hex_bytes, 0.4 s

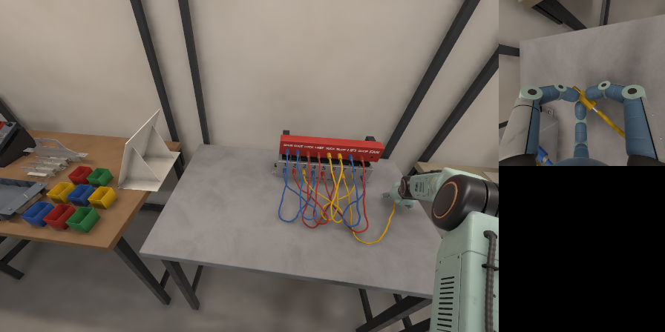R 635 673 572, 39 77 50, -47 64 -61, 13, tips 0 -13 130, 14 6 132, -14 6 131. Base. Camera 1566, 0 66 75, 100 0 0

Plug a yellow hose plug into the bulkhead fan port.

8028AB8CE800800800FFF80080080080080080080C7FF800800800800
